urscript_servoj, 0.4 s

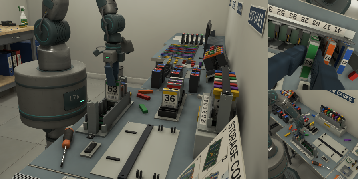R joints -2 16 139 1 26 -14, 377 15 988, 0 1 -100, -26 96 1, 14. Torso joints 251. Base. Camera 1017 -831 1343, -50 79 -34, 84 54 2
servoj([-0.0381, 0.2727, 2.4205, 0.0173, 0.4483, -0.2433])
rq_move(215)
set_torso([0.251])
set_base([0.000, 0.000, 0.0000])

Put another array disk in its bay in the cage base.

servoj([-0.0430, 0.3514, 2.4323, 0.0070, 0.3570, -0.2312])
rq_move(254)
